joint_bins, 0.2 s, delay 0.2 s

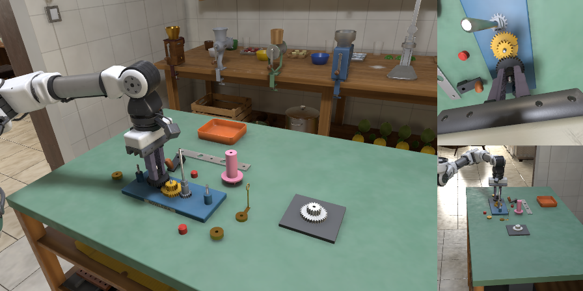R joints -45 99 75 128 74 96 16, 584 -123 58, 1 1 -100, -98 18 0, 16. Torso joints 567. Base. Camera 51 -495 458, 82 33 -47, 34 -94 -6

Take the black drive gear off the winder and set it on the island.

121 135 127 115 123 130 146 0 128 128 128 128
